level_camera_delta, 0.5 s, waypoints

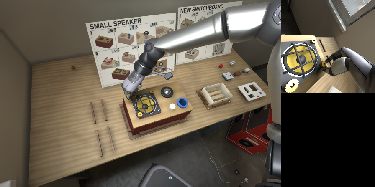R 11 487 283, 0 100 1, -73 0 -68, 2, tips 8 28 104, 14 48 104, 6 37 53, -8 35 48. Base. Camera 630, 8 85 52, 100 -9 0

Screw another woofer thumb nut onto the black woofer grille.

R503500498499642501498t511513495i501491497m500501500r500500499 B500500500
